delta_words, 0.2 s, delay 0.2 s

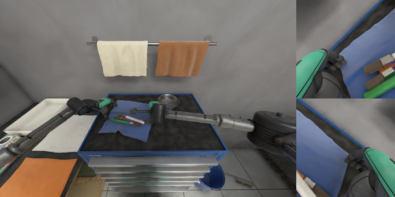R 21 439 411, -3 97 23, 2 -23 97, 84, tips 15 -3 125, 21 96 125, 4 96 125, -13 97 122, -28 97 106. L -227 439 433, 9 98 20, -27 22 -94, 83, tips 15 2 125, 21 -96 125, 4 -96 125, -12 -97 122, -28 -97 106. Base. Head 0 36. Camera 577, 0 61 79, 100 0 0

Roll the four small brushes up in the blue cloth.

R left 14 down 1 away 2t501501500i500500500m500500500r500500500l500500500 L right 12 down 2 near 3 open 1t500500500m500500500l500500500 B500500500 E499500
